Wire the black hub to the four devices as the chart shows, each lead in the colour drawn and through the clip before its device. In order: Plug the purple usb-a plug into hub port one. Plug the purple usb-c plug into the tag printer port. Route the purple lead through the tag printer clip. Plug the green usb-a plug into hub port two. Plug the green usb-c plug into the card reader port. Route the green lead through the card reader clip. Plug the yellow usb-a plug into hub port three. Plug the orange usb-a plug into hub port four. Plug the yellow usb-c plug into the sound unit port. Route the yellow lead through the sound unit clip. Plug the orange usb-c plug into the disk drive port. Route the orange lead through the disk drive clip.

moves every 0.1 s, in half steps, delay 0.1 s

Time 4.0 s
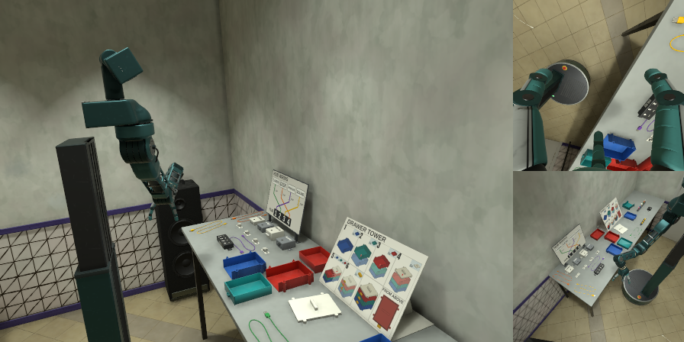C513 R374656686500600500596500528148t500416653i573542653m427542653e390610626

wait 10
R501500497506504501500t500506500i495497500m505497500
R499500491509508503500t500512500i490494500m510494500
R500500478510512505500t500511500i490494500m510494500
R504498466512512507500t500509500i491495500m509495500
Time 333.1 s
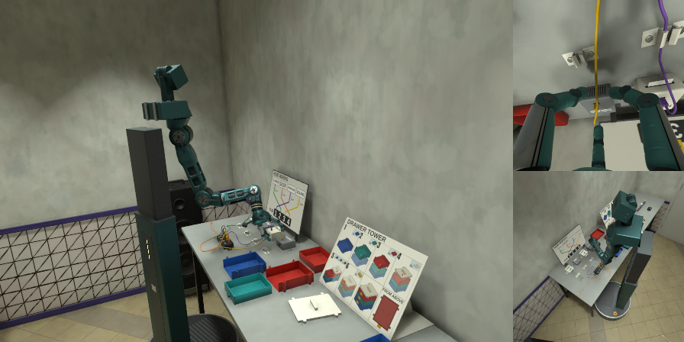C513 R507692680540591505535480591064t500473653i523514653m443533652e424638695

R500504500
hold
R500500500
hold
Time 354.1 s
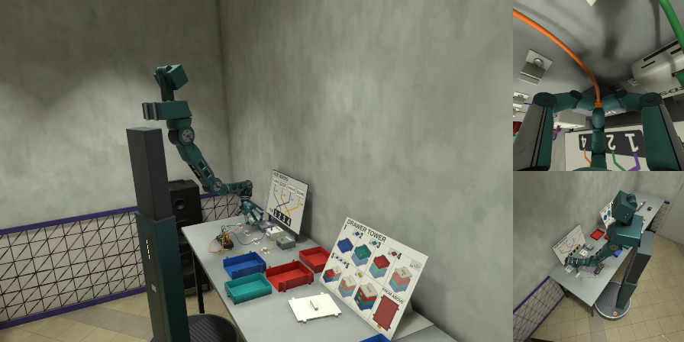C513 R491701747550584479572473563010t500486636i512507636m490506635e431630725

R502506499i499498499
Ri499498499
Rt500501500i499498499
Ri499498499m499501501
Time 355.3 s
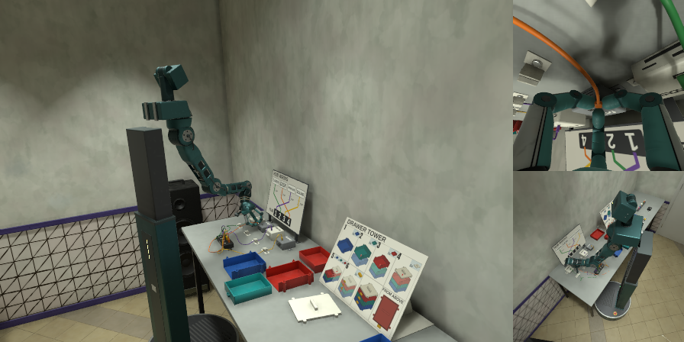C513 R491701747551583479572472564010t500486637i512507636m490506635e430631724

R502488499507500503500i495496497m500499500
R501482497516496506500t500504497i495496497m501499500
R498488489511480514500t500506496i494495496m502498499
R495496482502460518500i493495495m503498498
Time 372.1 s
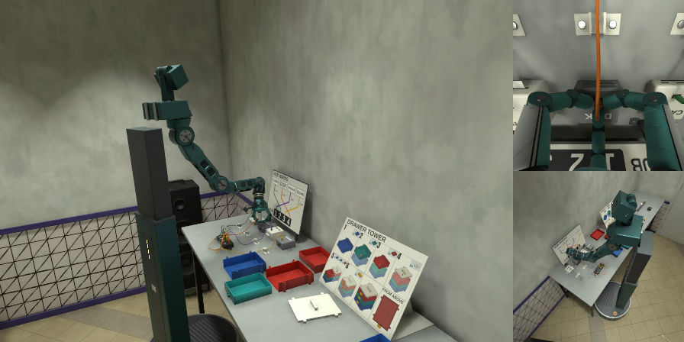C513 R497699741508600504514495599013t500482635i514508634m491505633e441627721

Rm496502502
hold
hold
R499500498t500506500i496498501m503498501
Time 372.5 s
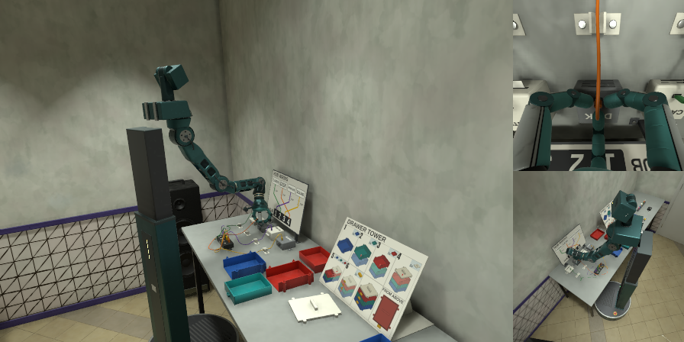C513 R497699741508600504514495599019t500482637i515509636m485509636e441627721

R499500498499500498500
Ri496498500m504498501
Rt500499500i500500499m504497500
Rt500503497i494497496m504498497
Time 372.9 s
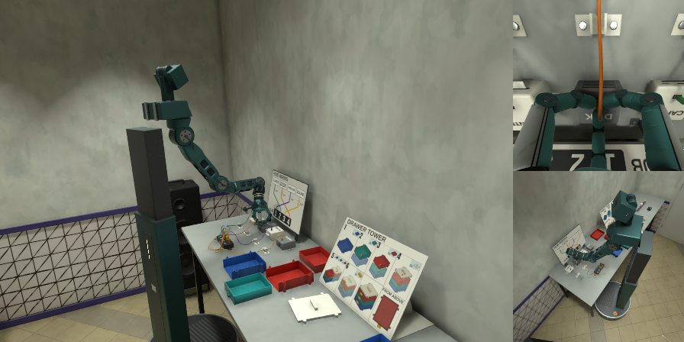C513 R497699741508600503514496599011t500487637i513507637m488507637e440627721

Rt500510493i486492489m512493490
Rt500516488i479488482m517490483
R501504502t500516487i479488481m516491484
R503508501t500515488i480488482m514492486
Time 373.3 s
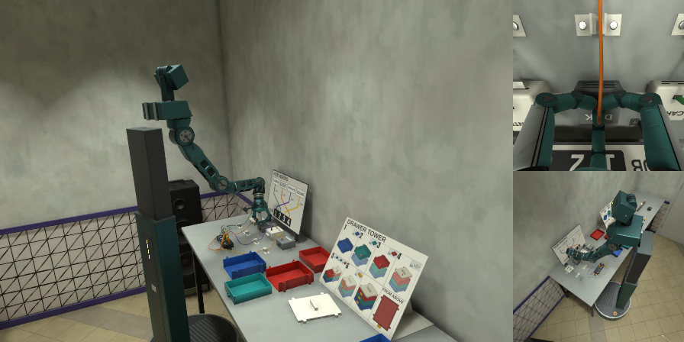C513 R497699741508600503514496599006t500488636i511507636m493504633e440627721

R503512501t500515489i481489483m514492487
R503516501t500514489m513492488
R503520501t500514490i481489484m513493489
R503522501
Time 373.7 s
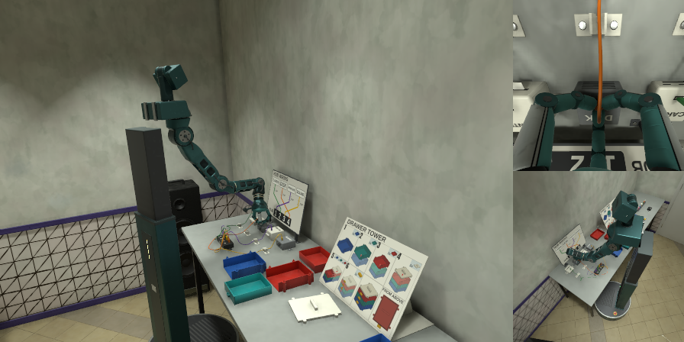C513 R497700741509600503514496599006t500488635i511507635m493504633e441627722

R503526501t500515489i481489483m514492487
R501526502
Ri480488483
R501524502t500516489i479488483m515491487
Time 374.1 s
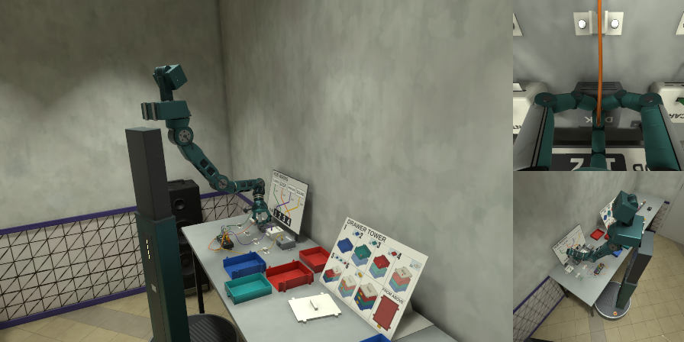C513 R497701741509600503514496599006t500488635i512507634m493504632e442626722

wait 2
R501518502
R501512502
R500506500
R500502500
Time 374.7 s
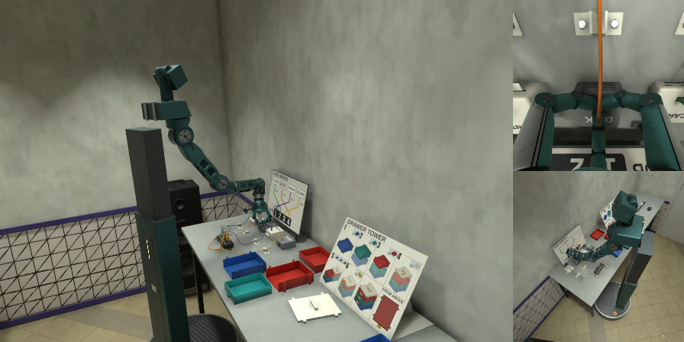C513 R497701741509600503514496599006t500488635i512507635m493504632e441627722

hold
hold
R500502500t500512491i484491487m512493490
Rt500504497i494496496m504497497
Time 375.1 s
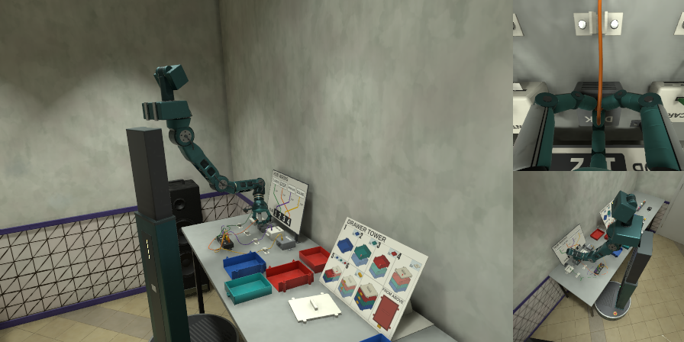C513 R497700741509600503514496599006t500488636i511507635m493504633e441627721

R500500500t500499500i501500500m499500500
R500496500t500498500
R498488501t500498500i502501500m498501500
R498478501t500498500m498501500
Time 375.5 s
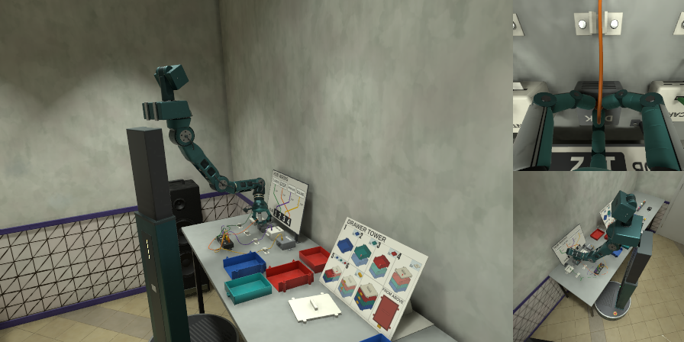C513 R497700741508600503514496599009t500486636i513507636m492504633e441627721

R503474501504500488500t500495500i505503500m493504501
R508472502510500475500t500495500m492504502
R507472503513500468500m493504502
R508472505513500468500m496503502
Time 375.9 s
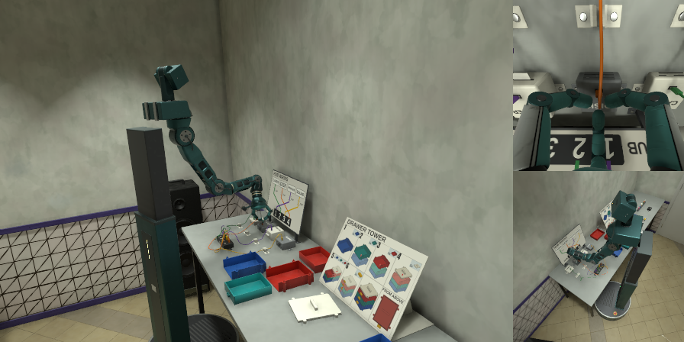C513 R498694742520598508513490599020t500481636i517510636m486508634e436631718

R507478503509500480500
R503486501
R503494501m499501501
hold
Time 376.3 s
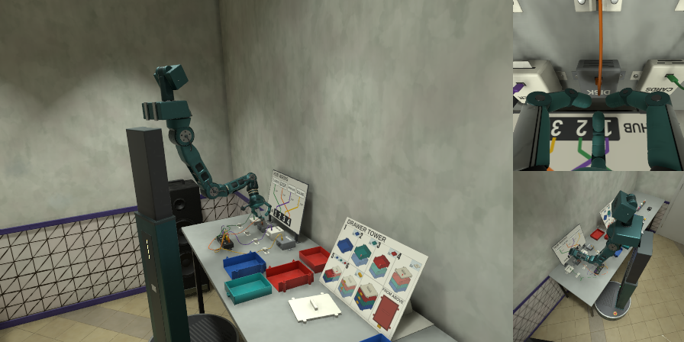C513 R500690742532594513511483598024t500480636i518510636m483510636e429634715

R500500500
hold
hold
hold
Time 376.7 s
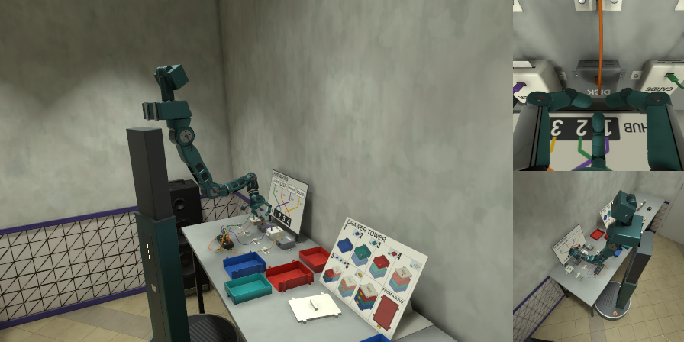C513 R500689742532594512511483598024t500480636i518510636m482510636e429634715

hold
R500500500t500502508i495497504m500500506
Rm484510508
Ri496498504m480512507
Rt500500503i501500505m479512506
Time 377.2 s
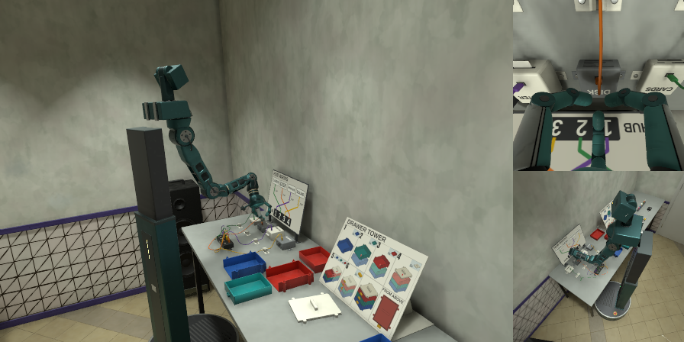C513 R500689742532594512511483598024t500481642i515509639m480512642e429634715

Rt500499502i503502506m484509504
Rt500499502i504502506m489507504
Ri505503506m490505503
Ri505503506m492505503
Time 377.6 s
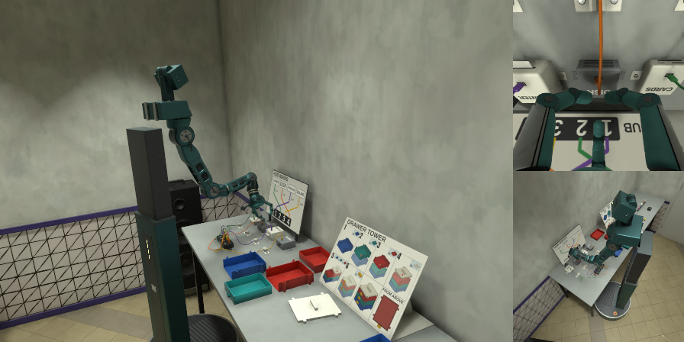C513 R500689742532594512511483598043t500481646i517510646m457525648e429634715

Rt500497503i505503505m492505503
Rt500492506m492504502
Rm493504501
Rm495503501
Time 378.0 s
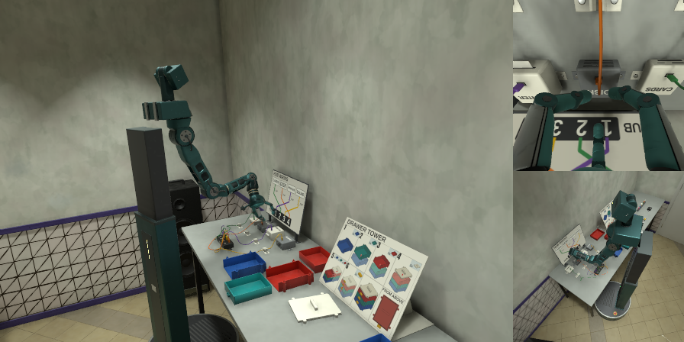C513 R500689742532594512511483598055t500479648i523513652m448530651e429634715

R500498500
R496486498503500501500
R488474493506500501500
R472476487510500501500
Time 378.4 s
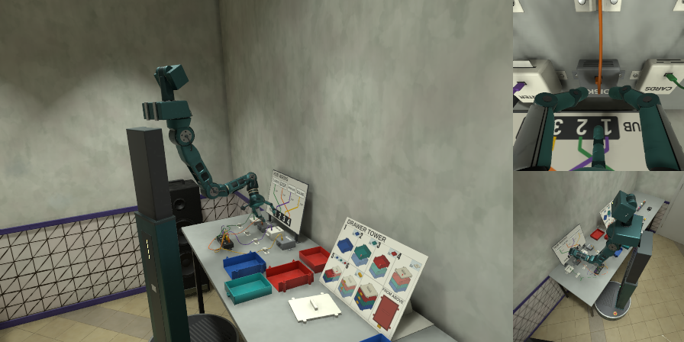C513 R499688742532594513511482598065t500473652i523514652m441534653e429634714

R459486481514500500500
R451494477517500501500
R448500474520500501500
R451510477520500501500
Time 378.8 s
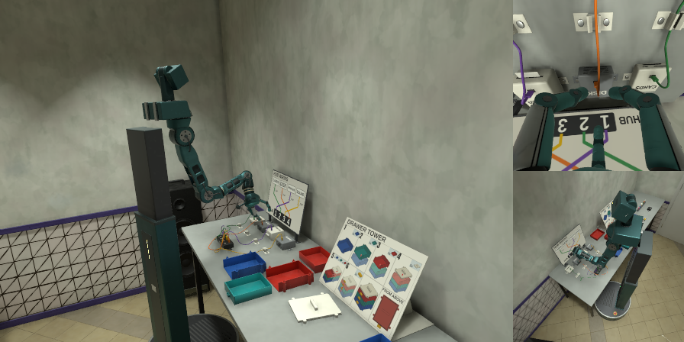C513 R492685739531592522511473596065t500473652i523514652m441534653e421638708

R460522483516500502500
R482530495508500502500
R503534508
R512532511
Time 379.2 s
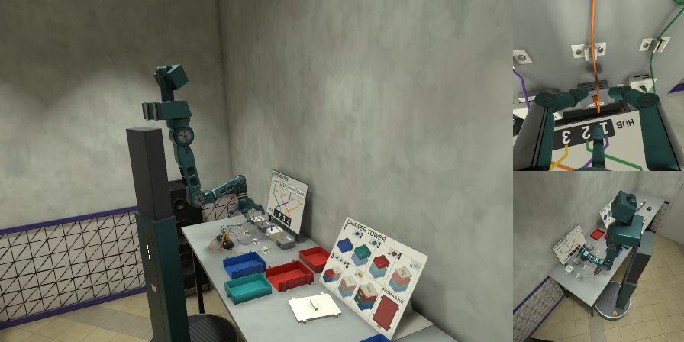C513 R483688735530590533512462592065t500473652i523514652m441534653e411640701

R511526510
R505516504
hold
hold
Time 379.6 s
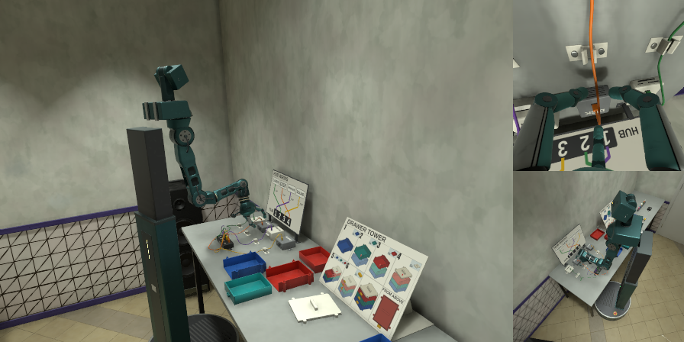C513 R485694737530590533512463592065t500473652i523514652m441534653e413640702

Rt500510500i491495500
Rt500517500i490494501
Ri489494501
Ri491495500
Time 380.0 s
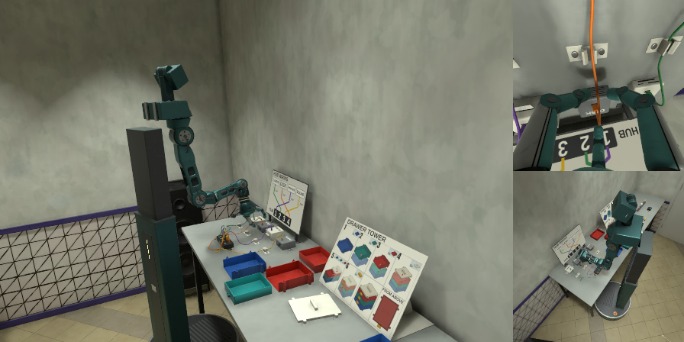C513 R485694737530590533512463592055t500481653i518510653m441534653e413640702

Ri494496499
hold
hold
hold
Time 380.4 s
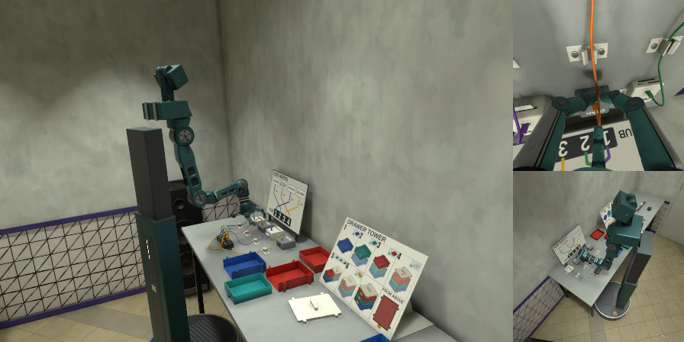C513 R485694737530590533512463592043t500490652i509505653m441534653e413640702

hold
R485494491502502496500
R466490481505504492500
R454490477505502492500
R449492476503500493500
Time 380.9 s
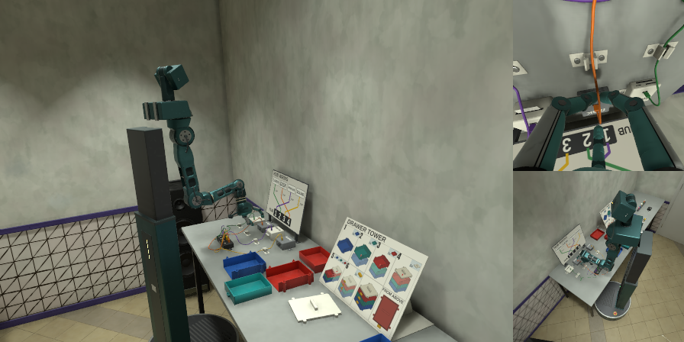C513 R481693735534588534512460591043t500490652i509505653m441534653e408640699

R449496476
R450498478500500500500
R453500483498500504500
R454500487497500507500
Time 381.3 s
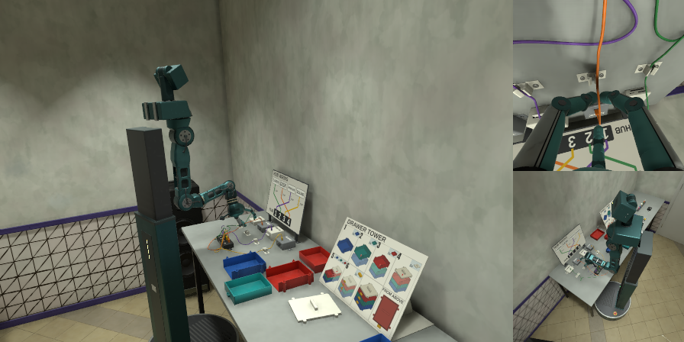C513 R470692730535587534511460591043t500490652i509505653m441534653e397640692

R455498489497498509500
R457496490497496509500
R467496490496496512500
R478494493494498516500
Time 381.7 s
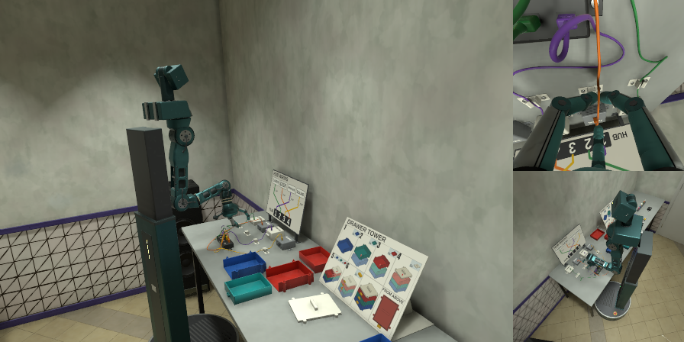C513 R460691727529590532512463592043t500490652i509505653m441534653e391640689

R492496495496498512500
hold
hold
hold
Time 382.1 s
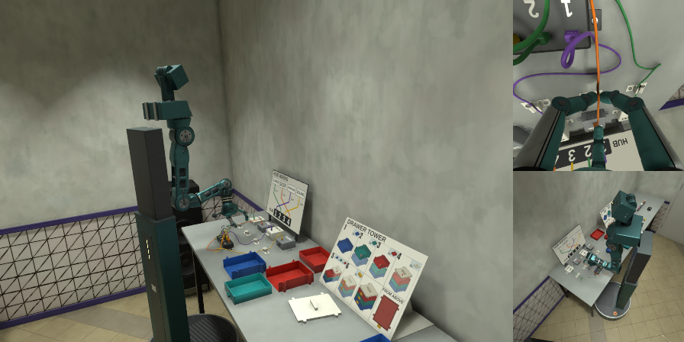C513 R459691727523592531513466593043t500490652i509505653m441534653e393640690

R496506498497496507500
R497514495493492514500
R501518494493492514500
R505518497495496510500
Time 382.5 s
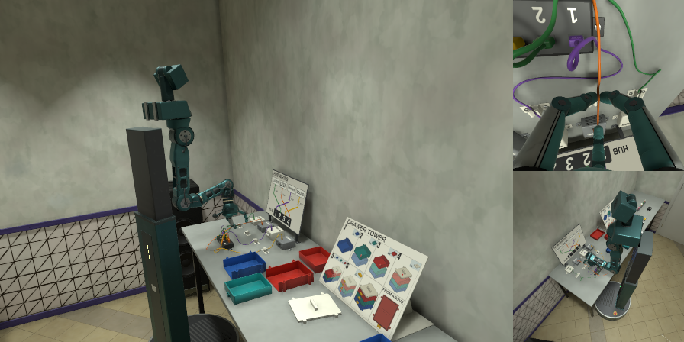C513 R458693726515595529512469594043t500490652i509505653m441534653e395640691

R506520501497498509500
R505522504495500508500
R508526505494500509500
R513526506495500510500
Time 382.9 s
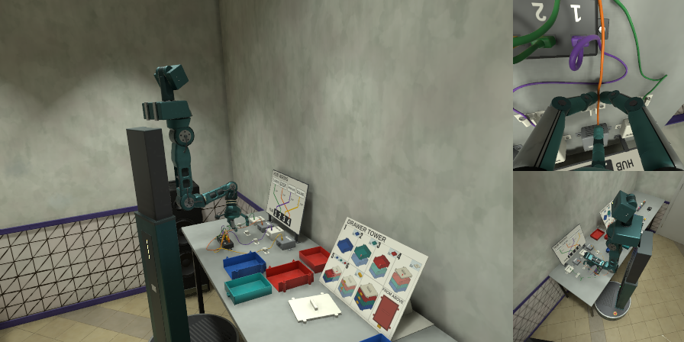C513 R459697726509596526513473596043t500490652i509505653m441534653e399641694

R516526506497500509500
R516522506498500508500
R516518506497500507500
R516512506495500508500
